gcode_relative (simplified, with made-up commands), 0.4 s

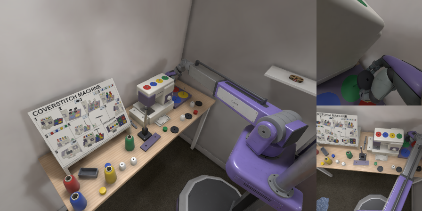R 794 -302 138, -1 0 -100, 95 31 -1, 52, tips 15 13 122, 24 81 123, 6 80 123, -8 28 65, -17 31 56. Base. Camera 203 705 921, 41 -63 -66, -79 -61 8

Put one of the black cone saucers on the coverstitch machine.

G91 G1 X-0.1 Y0.2 Z-40.4 A0.0 B0.0 C0.0 S37.6
